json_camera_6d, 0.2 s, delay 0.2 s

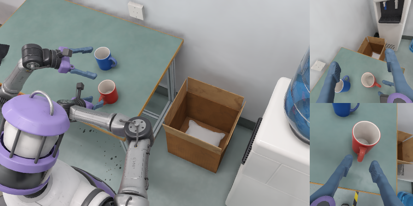R -262 -5 1404, 36 -15 92, 88 36 -29, 40. L -238 -151 1200, 85 3 52, 20 91 -37, 100. Camera 1296, -8 -50 -86
{"right": {"position": [-0.262, -0.005, 1.404], "rotation": [0.290, -0.919, -0.267, 0.885, 0.364, -0.291], "gripper": 0.040}, "left": {"position": [-0.238, -0.151, 1.200], "rotation": [0.486, -0.423, -0.765, 0.199, 0.906, -0.374], "gripper": 0.100}}

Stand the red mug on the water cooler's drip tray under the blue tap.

{"right": {"position": [-0.260, -0.005, 1.412], "rotation": [0.284, -0.921, -0.265, 0.889, 0.357, -0.287], "gripper": 0.040}, "left": {"position": [-0.237, -0.151, 1.200], "rotation": [0.486, -0.422, -0.765, 0.199, 0.906, -0.374], "gripper": 0.100}}
